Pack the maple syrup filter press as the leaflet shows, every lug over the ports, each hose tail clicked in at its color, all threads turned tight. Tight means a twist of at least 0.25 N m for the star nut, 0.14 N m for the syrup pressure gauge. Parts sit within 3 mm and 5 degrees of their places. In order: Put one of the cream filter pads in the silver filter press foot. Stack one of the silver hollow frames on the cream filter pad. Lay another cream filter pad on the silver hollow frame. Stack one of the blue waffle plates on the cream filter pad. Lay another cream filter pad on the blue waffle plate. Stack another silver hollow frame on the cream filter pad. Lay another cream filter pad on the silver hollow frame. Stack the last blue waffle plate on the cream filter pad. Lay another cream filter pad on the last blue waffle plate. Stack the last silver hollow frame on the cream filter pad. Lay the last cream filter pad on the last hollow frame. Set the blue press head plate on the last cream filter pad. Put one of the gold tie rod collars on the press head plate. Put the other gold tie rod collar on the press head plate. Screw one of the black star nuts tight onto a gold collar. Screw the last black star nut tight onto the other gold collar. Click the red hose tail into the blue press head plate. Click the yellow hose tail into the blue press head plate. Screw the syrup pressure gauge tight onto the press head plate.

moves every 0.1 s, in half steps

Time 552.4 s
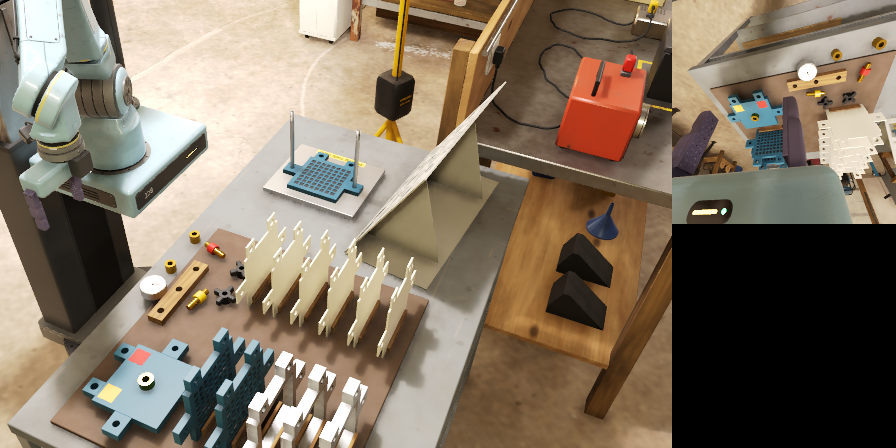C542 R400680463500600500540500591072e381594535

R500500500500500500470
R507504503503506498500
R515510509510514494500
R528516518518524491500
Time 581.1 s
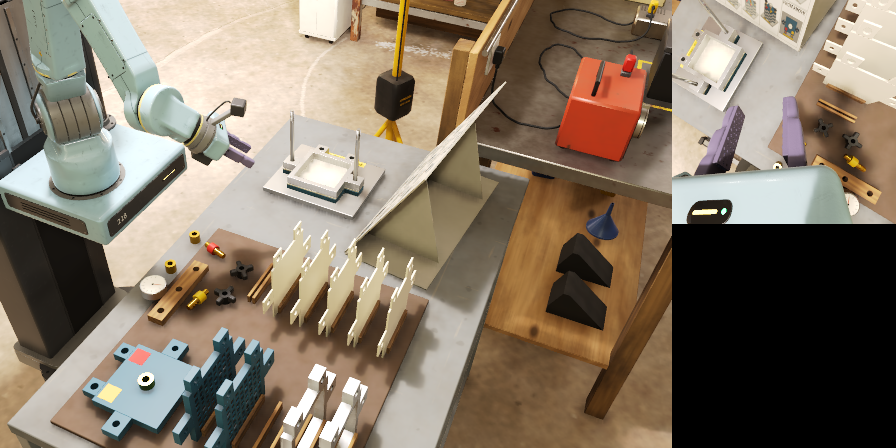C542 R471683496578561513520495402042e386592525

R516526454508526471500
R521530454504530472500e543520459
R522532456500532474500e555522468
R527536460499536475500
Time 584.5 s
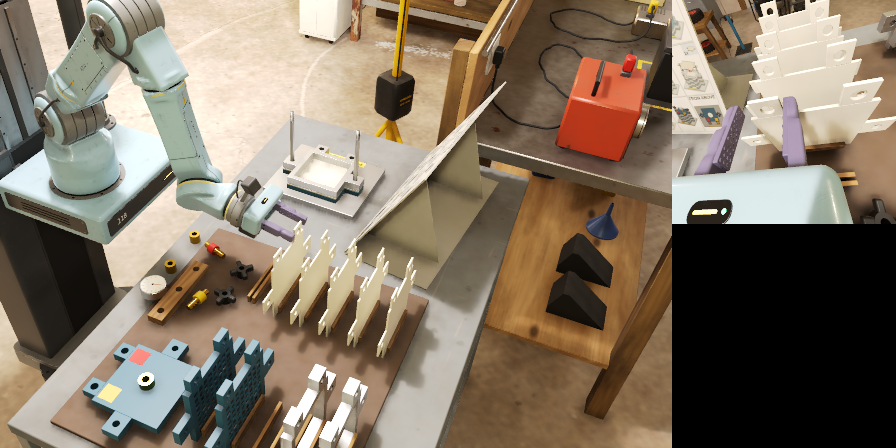C542 R492704471590521461460500408042e422616502

hold
hold
R500502500500500500460
R500502500500500500460
R500500500500500500460
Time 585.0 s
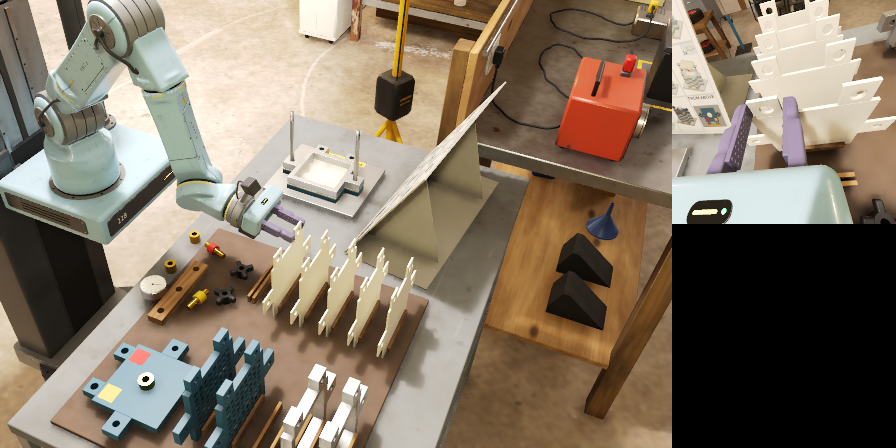C542 R492704471590521461460500408028e422616502

hold
hold
hold
R500486500
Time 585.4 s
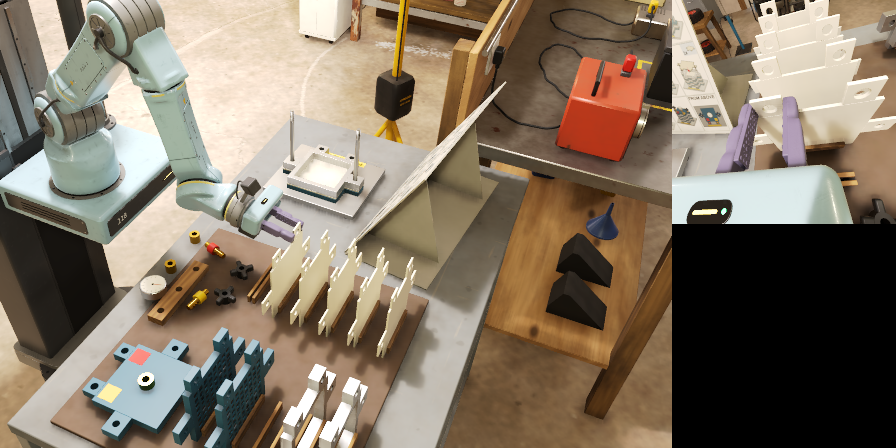C542 R492704471590521461460500408027e422616502

R500462500
R498440504498498501500
R494430509499492506500
R488420519497482511500
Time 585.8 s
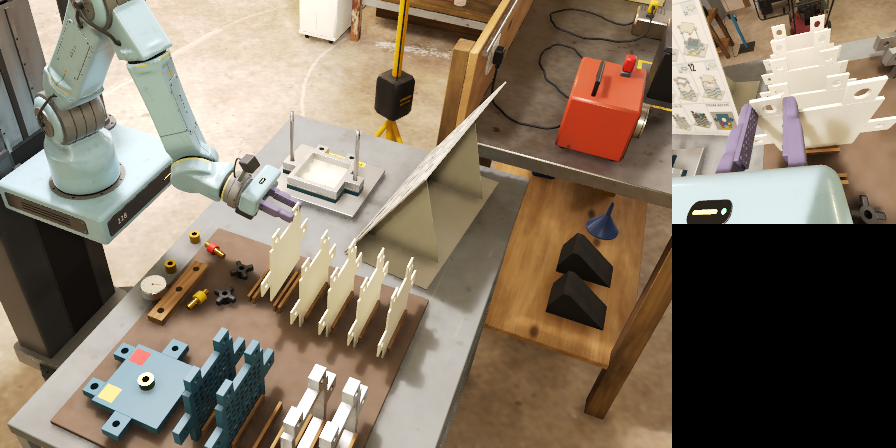C542 R491691472591523465464498407027e414608508

R483404534494472518500
R482408547493466523500
R483430553493462526500e416456547
R485456552491464527500e435472531
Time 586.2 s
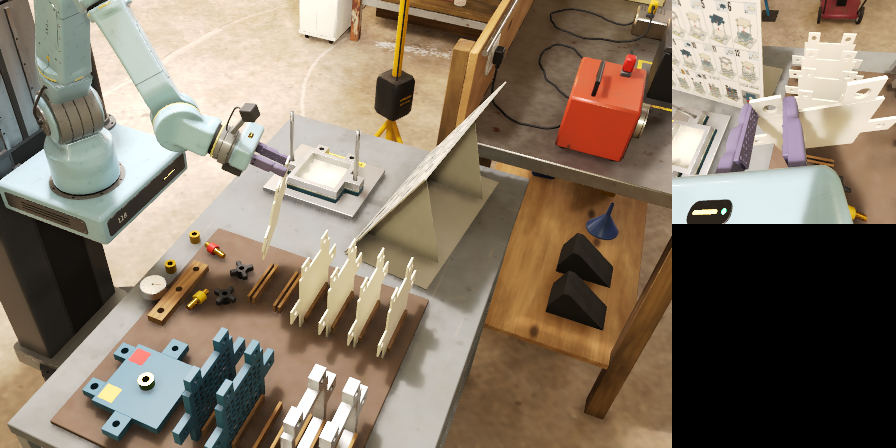C542 R487673483592537487490489401027e395595520

R487476548491466527500
R490490549491468527500
R493500549490468525500
R492504552490470525500
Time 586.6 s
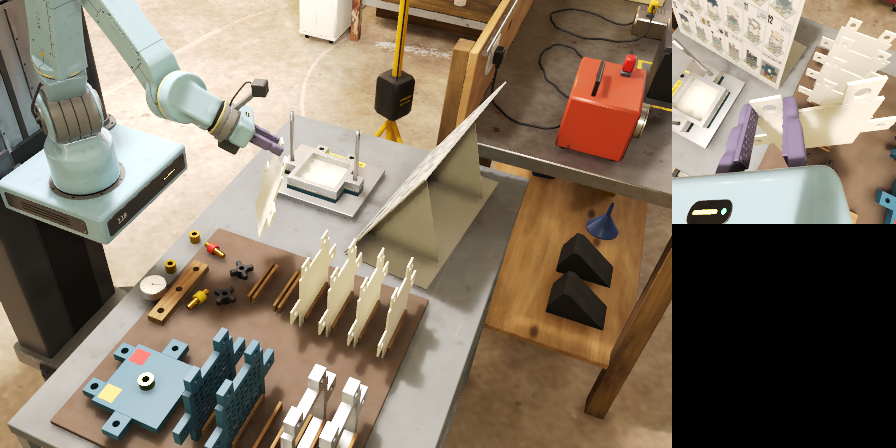C542 R485671493584554504517481403027e388592525

R495506553491472527500
R498508558490470530500
R500510561487472529500e511498526
R502514564486472530500e516498530
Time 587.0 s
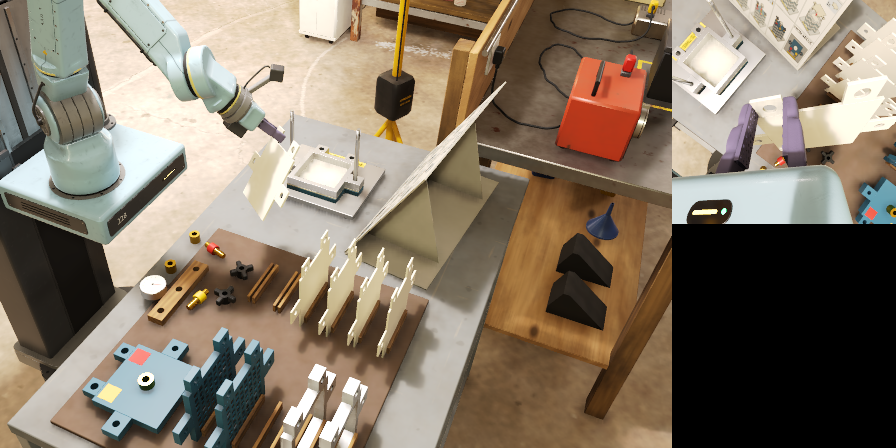C542 R484673507568572515542479412027e388592530

R507514568484474531500
R510516569482476532500
R512516573481478533500
R514518576481478533500
